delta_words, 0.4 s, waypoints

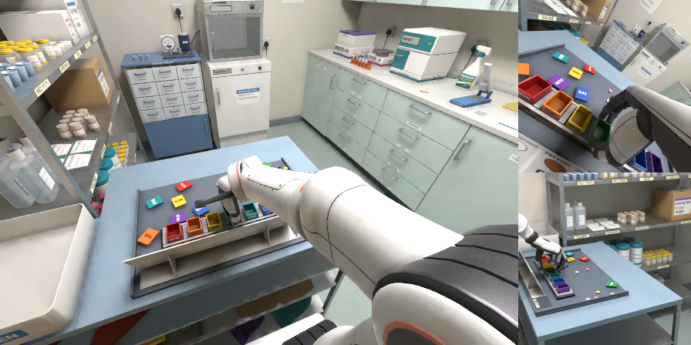R -88 578 491, -1 100 1, -34 -1 94, 53, tips 21 30 177, 34 104 178, 9 104 178, -14 61 79, -31 59 72. Base. Camera 632, 0 64 77, 100 0 0

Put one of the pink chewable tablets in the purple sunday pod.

R right 0 open 7t500497500i500503500m500504500r500497511l501497509 B500500500
